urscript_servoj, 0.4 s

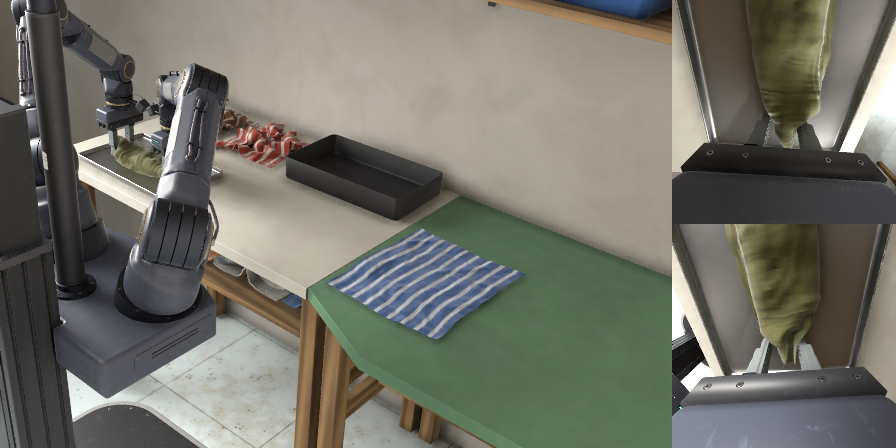R joints -44 76 11 51 -25 71 -30, 442 245 19, 0 0 -100, 100 0 0, 36. L joints 31 29 2 91 -24 52 -106, 441 455 20, 0 1 -100, -100 0 0, 36. Torso joints 417. Base. Camera -753 -1172 919, 70 53 -49, 63 -77 7
servoj([-0.7743, 1.3266, 0.1946, 0.8839, -0.4408, 1.2439, -0.5188]) # right
rq_move(172) # right
servoj([0.5389, 0.5108, 0.0289, 1.5817, -0.4147, 0.9083, -1.8554]) # left
rq_move(172) # left
set_torso([0.417])
set_base([0.000, 0.000, 0.0000])

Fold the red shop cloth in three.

servoj([-0.7616, 1.2859, 0.1941, 0.9349, -0.4408, 1.2337, -0.5205]) # right
servoj([0.5561, 0.5057, 0.0332, 1.5510, -0.4045, 0.9368, -1.8856]) # left
set_base([0.000, 0.000, -0.0001])
